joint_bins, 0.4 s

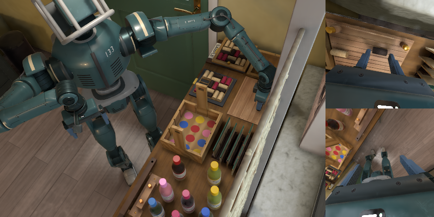R joints 115 39 -86 119 -63 97 -97, 333 -115 352, 0 0 -100, 0 -100 0, 110. L joints 87 78 -117 68 100 -64 24, 387 608 50, -2 1 -100, 59 -81 -2, 51. Torso joints 489. Base. Camera 968 6 1221, -55 13 -82, 42 90 -13

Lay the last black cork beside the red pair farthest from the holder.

128 128 128 128 128 128 128 255 122 125 128 124 132 134 126 118 128 128 128 128
